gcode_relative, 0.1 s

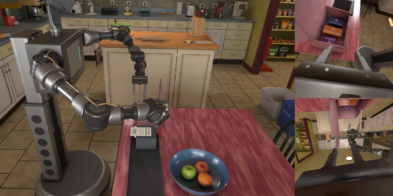R 604 -154 228, -4 98 -21, -98 -8 -18, 42. L 495 168 114, 1 -75 -67, -100 -1 0, 70. Base. Camera 553 -1214 832, 0 88 -48, 100 2 3

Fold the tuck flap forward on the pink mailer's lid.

T1 G91 G1 X2.8 Y-1.3 Z4.1 A2.7 B3.2 C-0.7 S39.2
T2 G91 G1 X-0.5 Y-1.9 Z-0.2
